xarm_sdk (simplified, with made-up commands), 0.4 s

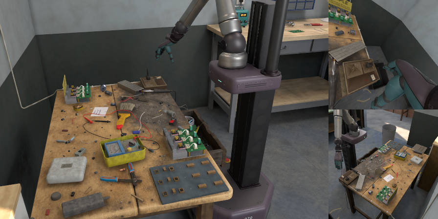R 288 -438 167, 0 1 -100, 64 -76 0, 96, tips 15 -12 123, 21 102 125, 4 106 125, -12 107 121, -28 104 102. Base. Camera 722 1244 714, -22 -86 -46, -97 25 -1
arm.set_servo_cartesian([288.3, -437.7, 166.9, -179.8, -0.4, 40.1])
arm.set_gripper_position(850)
arm.move_thumb(15.1, -12.4, 122.8)
arm.move_index(20.7, 101.9, 125.4)
arm.move_middle(3.6, 105.9, 125.1)
arm.move_ring(-12.2, 106.9, 121.2)
arm.move_little(-27.9, 104.0, 102.4)
base.move(0.0, 0.0, 0.0)

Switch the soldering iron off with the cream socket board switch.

finish()
